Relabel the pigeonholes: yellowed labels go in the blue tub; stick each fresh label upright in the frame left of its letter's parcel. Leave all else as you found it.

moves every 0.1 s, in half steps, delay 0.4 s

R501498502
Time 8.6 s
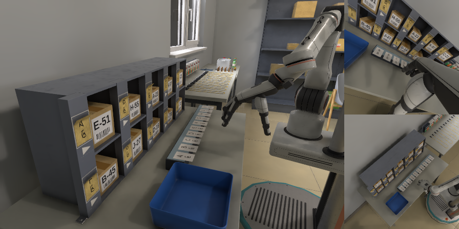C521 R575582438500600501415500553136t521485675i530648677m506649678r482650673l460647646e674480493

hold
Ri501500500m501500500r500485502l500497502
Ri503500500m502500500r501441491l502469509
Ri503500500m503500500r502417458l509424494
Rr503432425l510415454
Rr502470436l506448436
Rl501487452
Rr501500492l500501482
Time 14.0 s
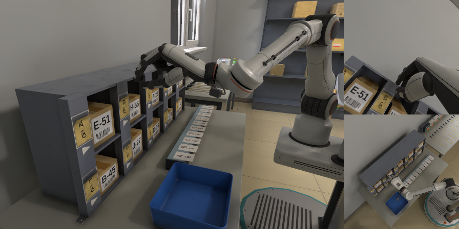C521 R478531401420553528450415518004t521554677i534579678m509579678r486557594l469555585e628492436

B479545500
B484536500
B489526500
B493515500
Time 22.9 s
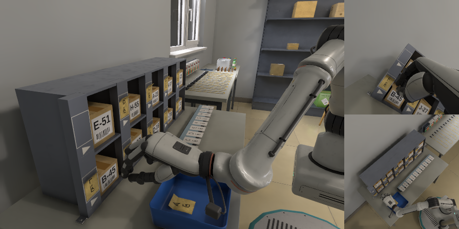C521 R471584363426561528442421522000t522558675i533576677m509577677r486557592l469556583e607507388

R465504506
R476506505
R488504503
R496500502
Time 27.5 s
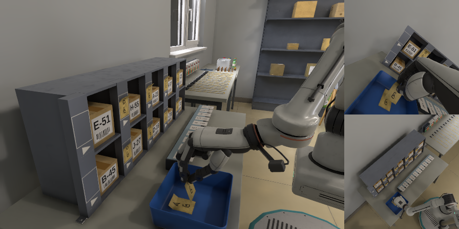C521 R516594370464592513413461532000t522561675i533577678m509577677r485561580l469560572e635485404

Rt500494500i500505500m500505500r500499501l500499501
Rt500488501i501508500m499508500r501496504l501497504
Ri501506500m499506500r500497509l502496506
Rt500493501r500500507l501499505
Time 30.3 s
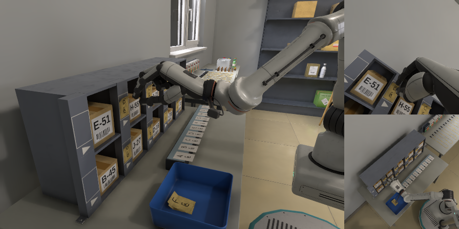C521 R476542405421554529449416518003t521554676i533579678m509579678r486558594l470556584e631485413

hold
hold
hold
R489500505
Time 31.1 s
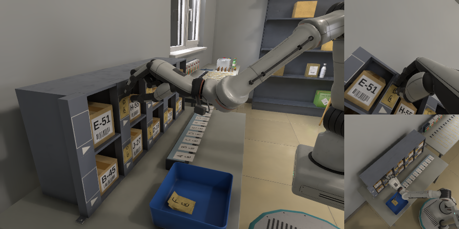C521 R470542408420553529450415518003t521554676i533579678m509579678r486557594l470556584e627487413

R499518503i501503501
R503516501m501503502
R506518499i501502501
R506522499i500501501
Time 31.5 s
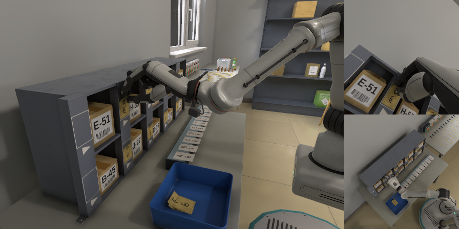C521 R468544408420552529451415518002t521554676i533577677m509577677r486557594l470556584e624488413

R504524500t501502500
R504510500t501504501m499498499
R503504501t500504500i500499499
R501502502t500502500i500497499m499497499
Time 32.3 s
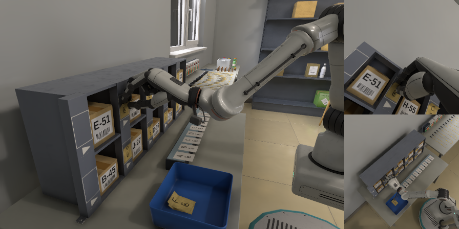C521 R469549408420552529451415518001t521558677i534581678m509581679r486557594l470556584e623488412

R514502498t504531485i496482492r500500496l501501497
R523498493r499500496l500501497
R535490485r499501496l500500497
R545494478499500498500r500501496l500501497
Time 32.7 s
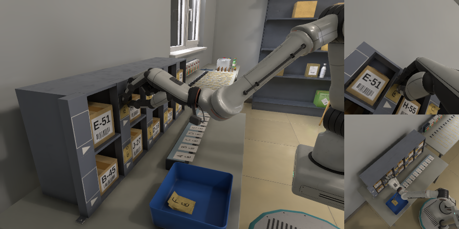C521 R469549408420553529451415518000t522562675i534578678m510578677r486557590l470557580e623488412

R552512466497500490500
R556532455494500483500m497483491r500501496l500501497
R559546447491500476500
R560552445488500470500
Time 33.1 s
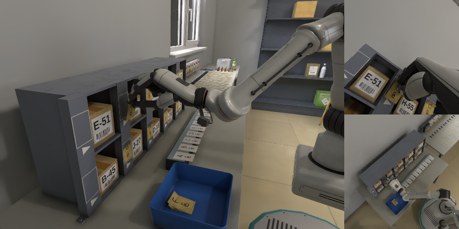C521 R476548405420553529450415518000t522562675i533577678m511577677r486558585l470558576e628486412

R563554441488500466500r499502498l500501499
R561554442488500466500
R559556443486500467500
R557556444486500467500
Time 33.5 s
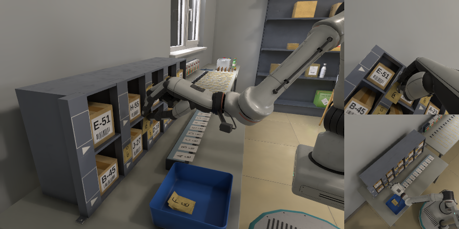C521 R489559394430567525437426523000t522562675i533577678m510577677r486559581l469559573e636484411

R557556444488500466500
R554556445487498468500
R545558456491498476500
R534560468495500485500
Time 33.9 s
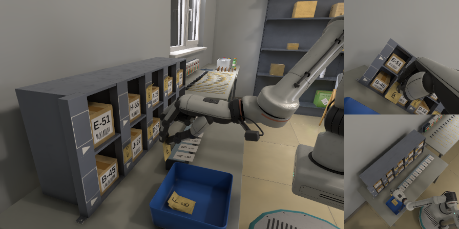C521 R503572382448584519422445529000t522562675i533577678m510577677r486560580l469560572e640483410

R522564481
R513564489t503522491i497487495m498487494
R507556497t501508497i499495498m499495498
R503540501t500499500i500501500m500501500
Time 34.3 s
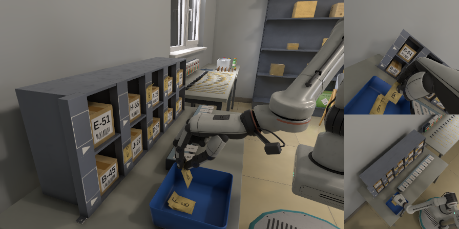C521 R514586372464592514413461532000t522562675i533577678m510577677r486560580l469560572e639483407

R501520502t500499500i500501500
Rt500499500i500502500m501502500
R503500501t500498500i500502500m500502500
Rt500493500i500505500m500506500r500499502l500499502
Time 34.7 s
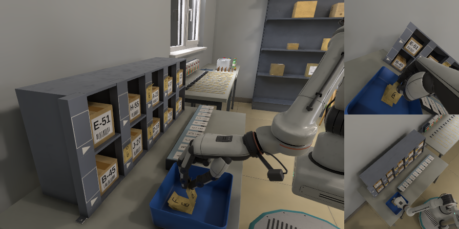C521 R516598370464592513413462532000t522561675i533579678m509578678r486560580l469560572e634486403

Rt500488501i500507500m499507500r501496504l500500504
Ri500505500r500498508l500498505
R501498502t500493501r500499506l501497508
Rr500500504
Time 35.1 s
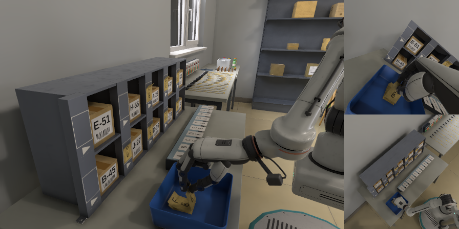C521 R516599370464593513413462532003t521558675i533582678m510582678r486560580l469560573e634486403

Rr500500503l501500502
R495488504r500500503l501500502
R485472510m500499500r500500505l501499503
R473464517496498495500t500504500i500495500m500495500
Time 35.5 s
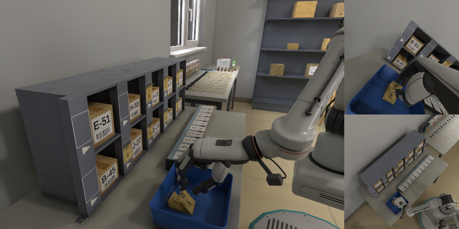C521 R516599370465593513413462532019t521547676i533587678m509587678r486557588l469556581e634486403

R463468524489498492500
R458474533482496486500i500495500m500495500
R461482534476492483500t500503500i500496500m500496500
R465486533472488487500t500503500
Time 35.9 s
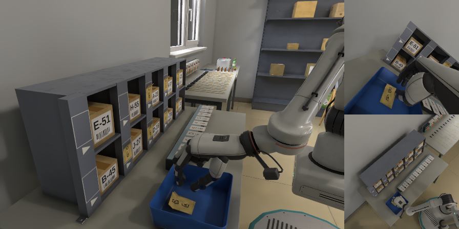C521 R512595372466593512412464532017t521547676i533586678m509586678r486557593l470556584e634485405

R466490532470486492500t499500500i500499500m500499500
R470490530472488498500t500508498i499495499m500495498r500500498l500500498
R475490526478490504500t500499500i500499500m500499500r500500501l501500500
R479494521481492507500t501506499i500497499m500497499r500500499l500500499
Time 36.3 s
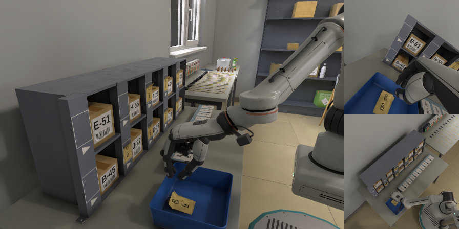C521 R504592377477597495407480531006t522552676i533580678m509580678r486557594l470555585e633484411

R482496522482492509500t500498501i501502500m500503501r500500501l500500501
R482494522486494509500
R486492518493498508500
R490494511495498507500
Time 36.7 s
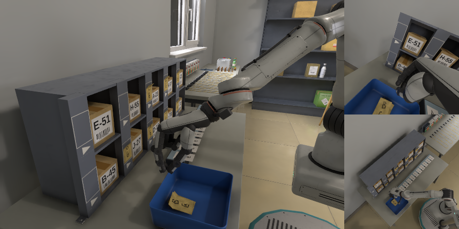C521 R498590381479595476405485526001t522555676i533577678m509577677r486557593l470555584e632485415

R494496510494498505500
R495496509495498504500
R492494511496498506500
R489494514497500508500
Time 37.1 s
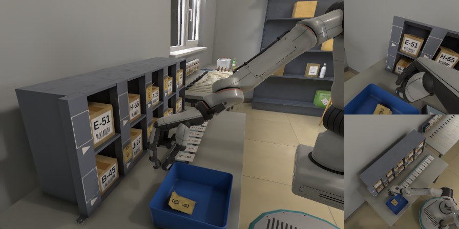C521 R494590384475591468405482524004t521554676i534579678m509580678r486557594l470555585e630485417

R489494514495502509500
R490494511495502509500
R491496513495500509500
R486496518496500515500
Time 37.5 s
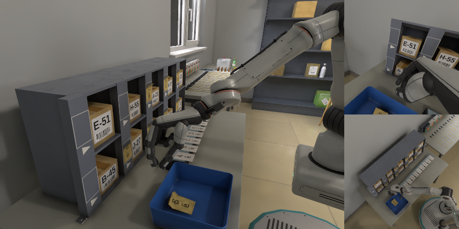C521 R492589386472589464405479523004t521554676i534579678m509580678r486557594l470555585e629485418

R482494522497502521500
R479492526499504525500
R479492526502506528500
R481494525508510531500
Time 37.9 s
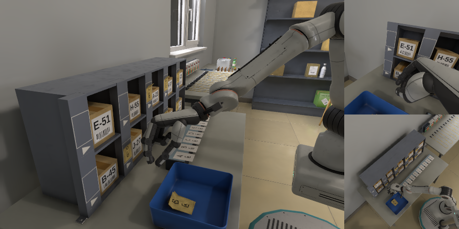C521 R488589388465585461407473524004t521554676i534579678m509580678r486557594l470555585e627486419

R485494520513514532500
R489494519518516529500
R492494515522518527500
R494496510524520522500
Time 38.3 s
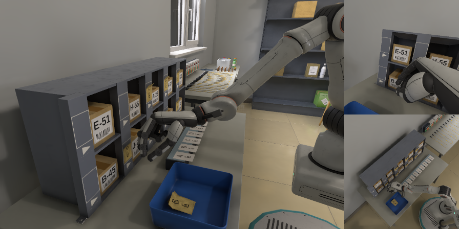C521 R482587394446577465416454527004t521554676i534579678m509580678r486557594l470555585e623488419

R496496506525520519500
R500496504526520516500
R500494504528522513500
R500494504528522511500
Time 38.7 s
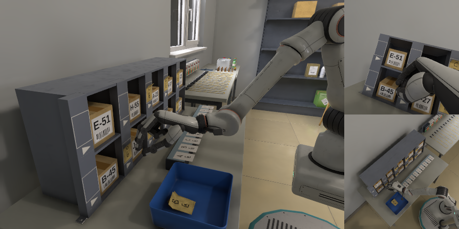C521 R479585398428568484431434529004t521554676i534579678m509580678r486557594l470555585e619490416

R496492506527522509500
R495494509524522508500
R490496511519516507500
R484500517512510503500
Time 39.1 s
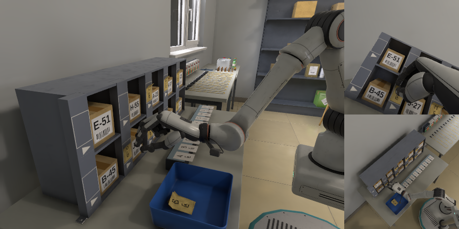C521 R478584402421560509443421524004t521554676i534579678m509580678r486557594l470555585e614494410

R477504518505506502500
R477506513
R485504510
R495500504
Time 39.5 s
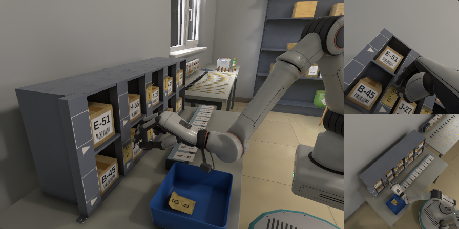C521 R475583406421554528449416518004t521554676i534579678m509580678r486557594l470555585e609498407

hold
hold
hold
hold
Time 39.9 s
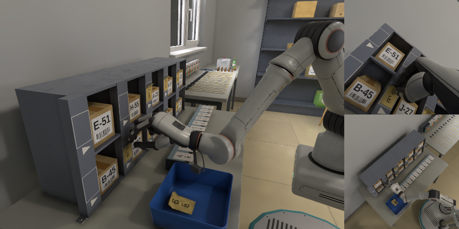C521 R471584408421553529450415519004t521554676i534579678m509580678r486557594l470555585e606500407

R490502503
R481506502503500501500
R486510502
R494512501
R501512502
R503514501i500501501
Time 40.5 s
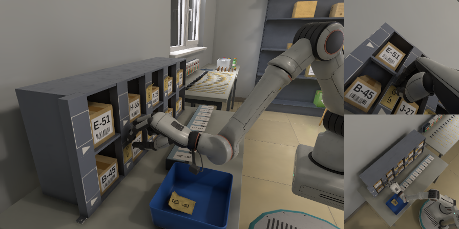C521 R469585408421553529450415518004t521554676i534579678m509580678r486557594l470555585e604502407

R506514499i500501501
R510516497
R508520498m500498500
R506514499t500502500i500498499m500499499
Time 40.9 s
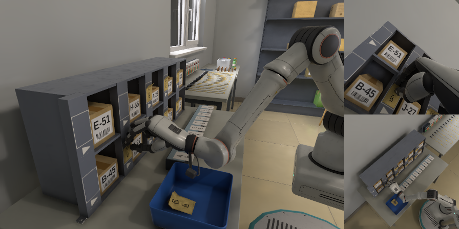C521 R468588408420552530451415517004t521554676i534579678m509580678r486557594l470555585e602504406

R504508500t500504500
R503504501
Rt500504500
Rt500502499i499498499m500499499
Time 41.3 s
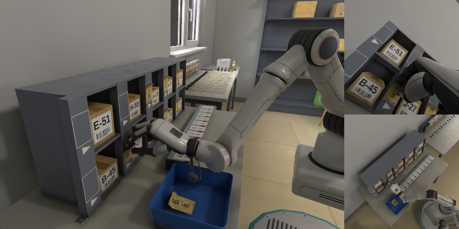C521 R469591407420553530451415518005t521554676i534580679m509580678r486557594l470555585e601505406

Rt501512495i498492497m499494497r500501497l501500497
Rt503525489i497486495m499487494r500500496l501501496
R504500500t504533484i496482492m499484492r500500496
R514500498t504531485i496482493r500500496l501501496
R525498492r500500496
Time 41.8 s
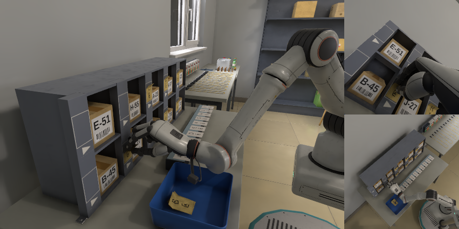C521 R469592407420553530450415518000t522560675i534579678m509579677r486557593l470555584e601505406

R535490485t504529486m498485493r500501496l501501497
R546472476497500499500r499501496l500501497
R553462463495500489500r499501496l500501497
R558454454491500478500
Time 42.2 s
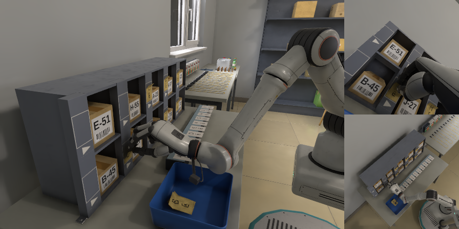C521 R472592406420553530450415518000t522562674i533578677m510578676r486557587l470557579e602504405

R563450445488500470500r500501497l500501497
R564454440488500466500
R568464434486500462500
R572478432484500463500r499502498l500501499
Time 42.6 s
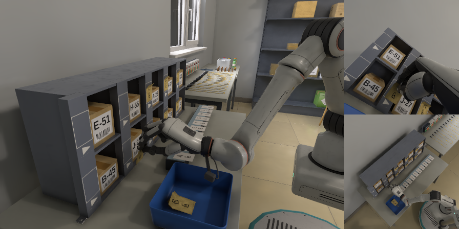C521 R483585399425560527444420521000t522562674i533577678m509578676r486558583l470558575e614495405

R571496430484500463500
R564516436487500464500
R557530444487498468500
R546542458491498476500
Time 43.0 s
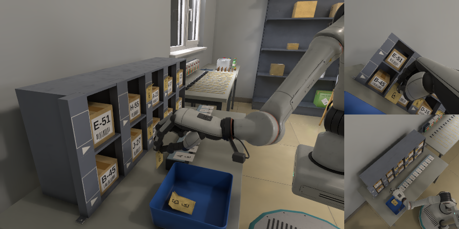C521 R499579385443580521425439528000t522562674i533577678m509578676r486559580l469559573e634485408

R533558471495500485500
R519564484t502522491i498487495m499489495r500501500
R510558493t501507497i499496498m500496498
R503538501t500499500i500501500m500501500r500499500
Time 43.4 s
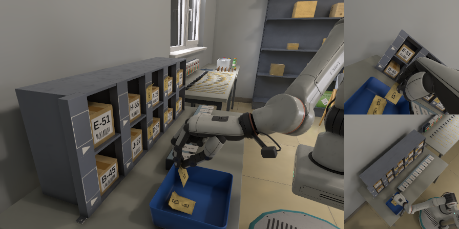C521 R513586372462591514414460531000t522562674i533577678m509578676r485560579l469560572e639483407

R501520502t500499500m500501500r500499500
R501508502t500499500i500502500m500502500
Rt500498500i500502500m500502500
Rt500493500i500506500m500506500r500500502l500499502
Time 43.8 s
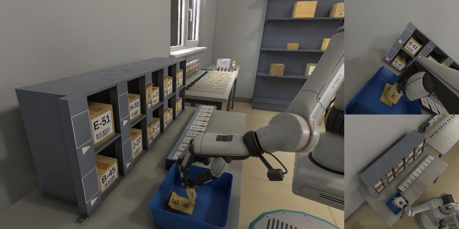C521 R516598370465592514413462532000t521561675i533578678m509578677r486560580l469560572e634486403

Rt500489501i500507500m500507500r500497504l500500504
Rt500490501i500505500m500505500r500498508l500498505
Rt500493502m500502501r500499506l501497508
Rr500500504
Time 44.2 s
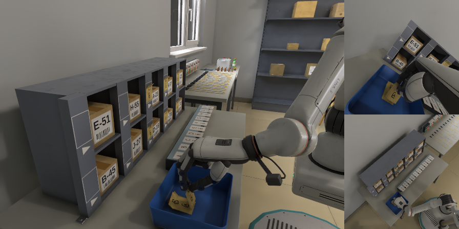C521 R516599370465593513413462532003t521557675i533582678m509582677r486559580l469560573e634486403

R499494503r500500503l501500502
R493478508r500500503l501500502
R486462518t500505500i500498500m500497500r500500505l501499503
R482446540500500504500t500506500i500496500m500495500
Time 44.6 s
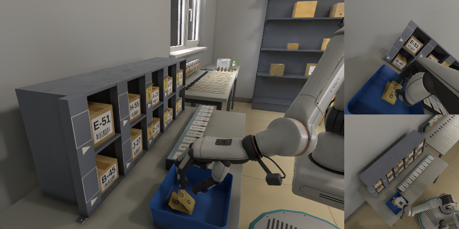C521 R516599370465593513413462532019t521546677i533587678m509587678r486557588l469556581e634486403

R482440560502500508500t500506500m500495500
R484438577504500513500i500496500m500495500
R484438586508500521500i500496501
R485440589509500522500t500505499i500499500m500498499
